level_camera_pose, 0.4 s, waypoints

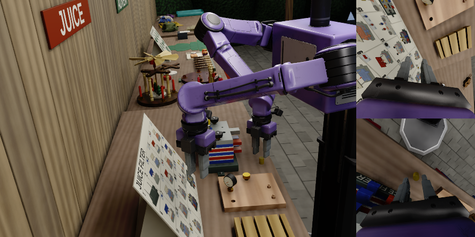R 249 650 1131, 0 100 1, 71 0 -70, 33. L 10 516 821, 0 100 0, 81 0 -59, 30. Base. Camera 1548, -3 40 92, 100 8 0
R562662533500600501571500430033 L502629455500600500581500441030 B500500500

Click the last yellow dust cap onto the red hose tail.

R563664533500600500571500430033 L503629456500600500581500441030 B499500500
